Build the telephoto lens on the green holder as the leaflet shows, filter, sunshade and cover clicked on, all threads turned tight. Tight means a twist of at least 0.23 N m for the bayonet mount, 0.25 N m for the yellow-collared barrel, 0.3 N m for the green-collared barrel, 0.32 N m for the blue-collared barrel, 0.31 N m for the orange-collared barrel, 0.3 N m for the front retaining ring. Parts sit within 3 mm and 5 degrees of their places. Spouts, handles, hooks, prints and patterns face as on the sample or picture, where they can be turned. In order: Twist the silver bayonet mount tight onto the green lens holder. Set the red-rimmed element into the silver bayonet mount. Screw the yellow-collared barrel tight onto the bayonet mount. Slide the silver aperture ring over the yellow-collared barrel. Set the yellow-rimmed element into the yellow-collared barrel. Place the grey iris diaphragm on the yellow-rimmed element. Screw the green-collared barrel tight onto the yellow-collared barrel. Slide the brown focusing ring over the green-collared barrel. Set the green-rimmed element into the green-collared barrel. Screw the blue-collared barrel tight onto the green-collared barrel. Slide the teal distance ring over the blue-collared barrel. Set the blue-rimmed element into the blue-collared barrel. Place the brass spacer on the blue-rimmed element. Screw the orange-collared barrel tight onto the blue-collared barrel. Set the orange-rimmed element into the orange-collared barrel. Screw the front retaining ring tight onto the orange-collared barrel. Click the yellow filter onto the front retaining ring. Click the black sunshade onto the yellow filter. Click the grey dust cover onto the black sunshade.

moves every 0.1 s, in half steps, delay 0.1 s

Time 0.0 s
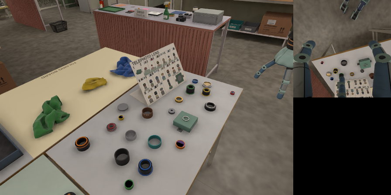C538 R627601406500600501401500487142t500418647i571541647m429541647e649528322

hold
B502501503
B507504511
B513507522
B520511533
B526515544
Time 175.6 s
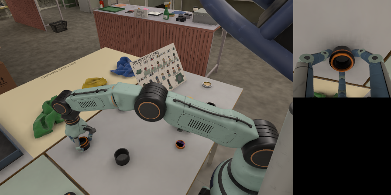C538 R417667386499600501425500433055t500464646i531517646m469517646e502591368

R518480504500492500500m523488491
R537462510500486500500
R566452518500482500500
R587454524500478500500
R599454526500478500500
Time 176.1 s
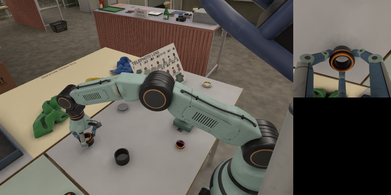C538 R425661389499600501432500427055t500464646i530517646m470517646e508577369

R601458526499478497500
R601460526499476497500
R600462528501476498500
R600462528501478498500
R600462528499478497500
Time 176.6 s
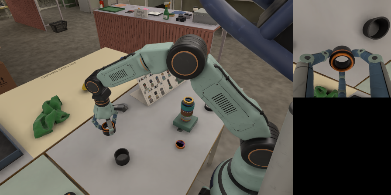C538 R452649396498600501450500413055t500464646i530517646m470517646e529552371

R600462528499478497500
R600462528501478496500
R598462528501476498500
R598462528501476498500
R600462528501478498500
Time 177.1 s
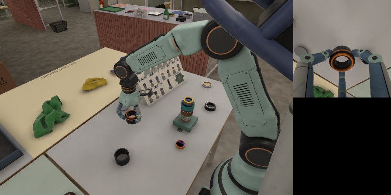C538 R480639404499600501470500405055t500464646i530517646m470517646e551537369

R600462528499478497500
R598462528499478497500
R598462529501476498500
R600462530501476498500
R602462529501478498500
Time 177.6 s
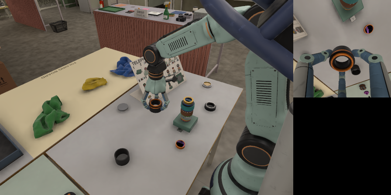C538 R508629412498600500491500400055t500464646i530517646m470517646e570529362

R600466528501478498500
R600472530501478496500
R595482531501476496500
R586494526499476497500m524489491
R561514519499478497500
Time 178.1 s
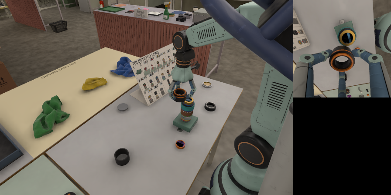C538 R538621420499600501515501401055t500464646i530517646m470517646e582526350

R534526512501480498500
R514520507501488498500
R503506503
hold
hold
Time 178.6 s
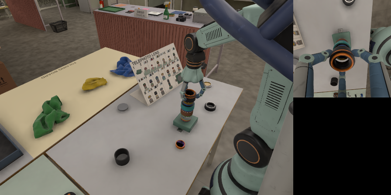C538 R545625422500600501527501404055t500464646i531517646m470518646e581526351

R500500500
R500504500
R500508500
R500510500
R500510500
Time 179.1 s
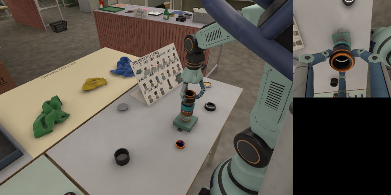C538 R545626422500600501527501404055t500464646i531517646m470518646e581526352

R500508500
R500508500
R500510500
R500510500
R500508500i475487490m523488491
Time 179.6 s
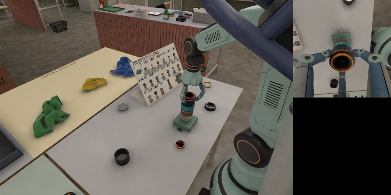C538 R545629422500600501527501404055t500464646i531517646m470518646e580527353

R500508500
R500508500
R500508500
hold
R500500500
hold
R500500500
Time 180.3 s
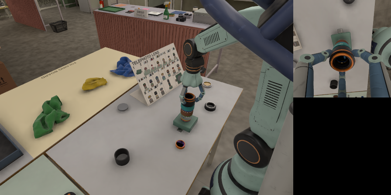C538 R544630422500600500527500404055t500464646i531518646m470518646e580527353

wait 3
R500500500502542501500
R500500500502586501500
R500500500500602500500
R499500502500602500500
R499500502502604501500
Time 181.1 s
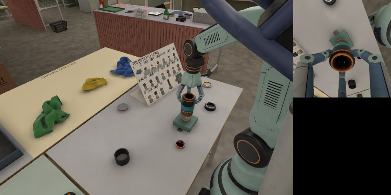C538 R544630422500600500467500406055t500464646i531517646m470518646e579527353

R500500500503602499500
R500500500500602500500
R500500500500604500500
R502500501501602498500
R500500500501604498500
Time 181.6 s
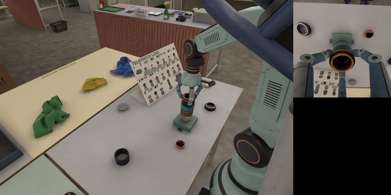C538 R544630422500600501403500475055t500464646i531517646m470518646e580527353

R500500500500604500500
R500500500500602500500
R500500500500602500500
R500500500501604498500
R500500500498604499500
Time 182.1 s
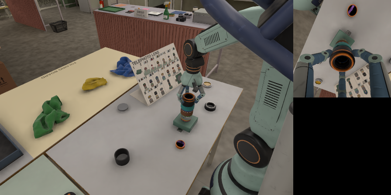C538 R544630422500600501418499558054t500464646i531517646m470518646e580527353

R500500500498604499500
R500500500500602500500
R500500500500602500500
R500500500498602499500
R500500500498602499500
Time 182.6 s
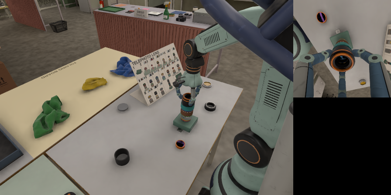C538 R545630422500600501512499599055t500464646i531518646m470518646e579527354

R500500500500604500500
R500500500500604500500
R500500500499604502500
R500500500499604502500
R500500500500604500500
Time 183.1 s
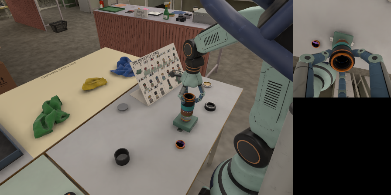C538 R545630422500600501589500545055t500464646i531518646m470518646e580527353

R498500499500602500500
R498500499499602502500
R500500500499602502500
R500500500500602500500
R500500500500596500500
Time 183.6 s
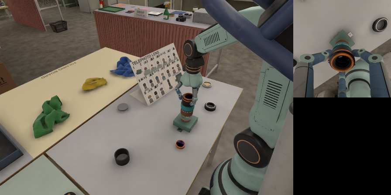C538 R545631422500600500587500451054t500464646i531518646m470518646e579527354

R500500500501560503500
hold
hold
R499500502500500500500
hold
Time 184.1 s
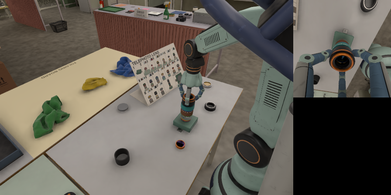C538 R545631422499600501564501423054t500464646i531518646m470518646e580527353

R500500500502500501500
hold
R500500500500500500500t500513496i481490493m518492494
Rt500505499i493497499m506497499
Rt500499500i501500500m499500500
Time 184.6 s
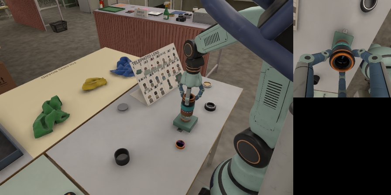C538 R545631422500600500564500423055t500464646i531518646m470518646e579527354

Rt500497500i503501500m497501500
R500502500502496501500t500495500i504502500m496502500
R500502500502476501500t500493500i506504500m494504500
R500500500500452500500t500495500i505503500
R500498500500426500500i503502500
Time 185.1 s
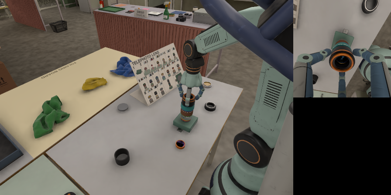C538 R545631422500600501570501429065t500459646i535520646m465520646e580527353

R499500502500404500500
R500500500500394500500
R500500500500392500500m500500501
R500500500500392500500
R500500500500392500500
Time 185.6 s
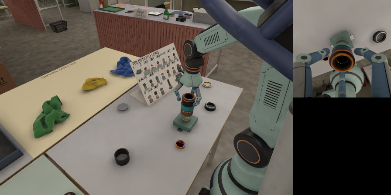C538 R545631422500600501600500508072t500456646i538522646m462522646e580527353

R500500500500392500500
R500500500500392500500
R500500500500392500500
R500500500500392500500
R500500500500392500500
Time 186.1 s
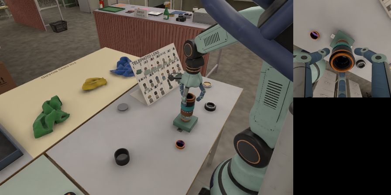C538 R545631422500600501535499594072t500456646i538522646m462522647e580527353

R500500500500392500500
R500500500500392500500
R500500500500392500500
R500500500500392500500
R500500500501392498500
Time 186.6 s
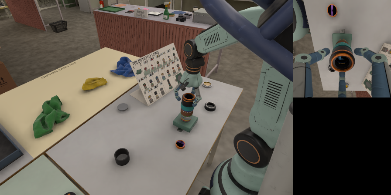C538 R544631422499600501438499579072t500456646i538522646m462522647e580527353

R500500500501392498500
R500500500500398500500t500506501i495497501m504497500
R500500500500422500500t500511501i491495501
R500500500500450500500t500506500i495497500m505497499
R500500500500478500500t500505500i495497500m505497500
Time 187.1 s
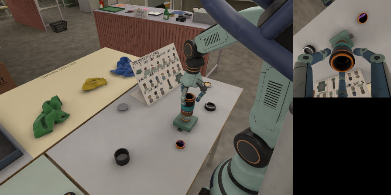C538 R545631422500600501400500508063t500461647i534520647m465520647e580527353

R499500502500494500500t500500499i500500499m505497500
Rt500502500i498499500m501500500
Rt500510497i489493496m510495497
R500500500500508500500t500518495i479488492m518490493
R500500500500546500500t500522492i473485488m524486489
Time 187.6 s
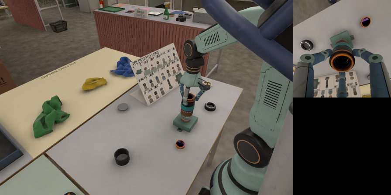C538 R545631422500600501400500498056t500464647i531518646m469518646e580527353

R500500500500586500500i474485489m523486490
R500500500500602500500t500520493
R500498500500606500500
R500498500500606500500
R500498500500606500500
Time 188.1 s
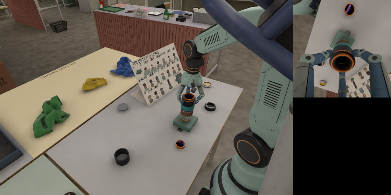C538 R545631422500600501432499573055t500465646i531518646m469518646e579527354

R500498500500606500500
R500498500500606500500
R500498500500606500500
R500498500500606500500
R500498500500606500500
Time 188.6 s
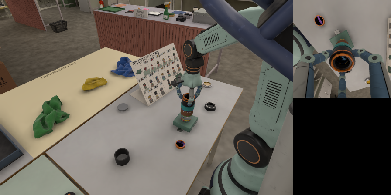C538 R545631422500600501525499597055t500465646i531518646m469518646e579527354

R500498500500606500500
R500498500500608500500
R500498500500606500500
R500498500500608500500
R500498500500608500500
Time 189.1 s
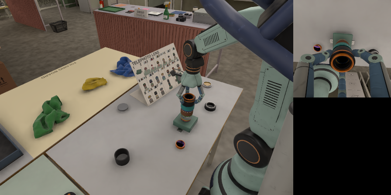C538 R544631422500600500596500530055t500465646i531518646m469518646e579527354

R500498500500606500500
R500498500500606500500
R500498500500606500500
R500498500500600500500
R500498500500562500500
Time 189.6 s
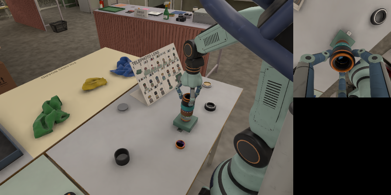C538 R544631422500600501576501435055t500465646i531518646m469518646e579527354

R500498500500522500500
hold
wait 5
R501496498
hold
hold
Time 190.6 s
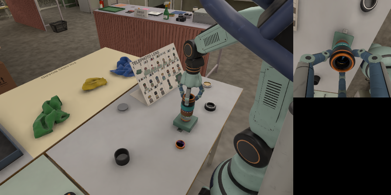C538 R544631422500600501564501423055t500465646i531518646m469518646e579527354

Rt500515495i481488493m517489494
Rt500505499i493496499m506496499
Rt500499500i501501500m499501500
R500498500500496500500t500497500i503502500m497502500
R500498500500476500500t500496500i504502500m496502500
R500498500500452500500t500493500i506503500m494504500
R500500500500426500500i504502500m496502500
R500502500500404500500
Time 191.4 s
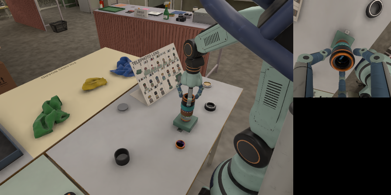C538 R544630422500600501581501442068t500458647i536521647m464521646e579527353

R500500500500396500500t500499500
R500500500500394500500
R500500500500394500500
R500500500500392500500
R500500500500392500500
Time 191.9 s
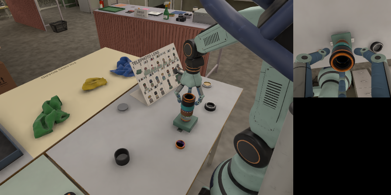C538 R544631422500600501589500545071t500456647i537522647m463522646e579527354

R500500500500392500500
R500500500500392500500
R500500500500394500500
R500500500500394500500
R500500500500392500500
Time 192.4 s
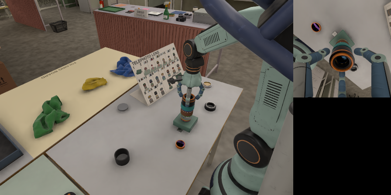C538 R544631422500600501518499598071t500456647i537522647m463522646e579527353

R500500500500394500500
R500500500500392500500
R500500500500392500500
R500500500500394500500
R500500500500392500500
